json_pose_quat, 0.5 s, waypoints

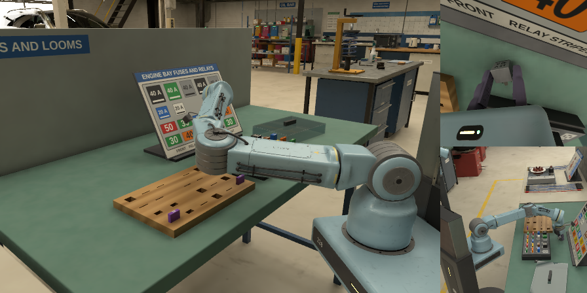R 426 -456 26, 20 -7 -98, -33 -94 0, 35. Base. Camera 576 676 429, -16 -93 -33, -99 17 0
{"arm": {"position": [0.426, -0.456, 0.026], "rotation": [0.017, 0.980, -0.166, 0.104], "gripper": 0.035}, "base": [0.000, 0.000, 0.000]}

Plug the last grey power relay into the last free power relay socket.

{"arm": {"position": [0.426, -0.457, 0.022], "gripper": 0.018}}
